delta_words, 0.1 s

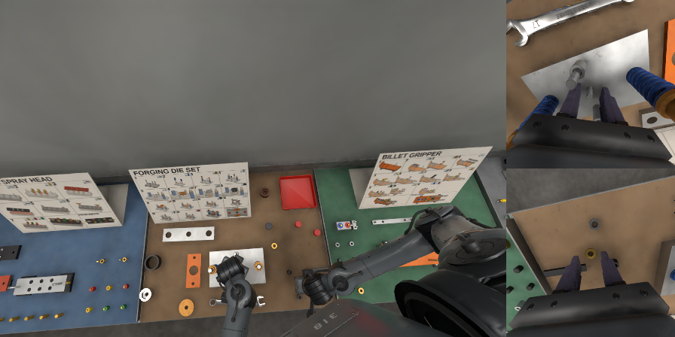R 193 954 -92, 0 100 0, -100 0 -7, 38. L -66 949 -43, 1 100 0, -90 0 44, 36. Base. Head -29 69. Camera 995, 0 93 36, 100 0 0

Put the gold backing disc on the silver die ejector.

R right 0 L up 14 tipaway 0 open 36 B500500500
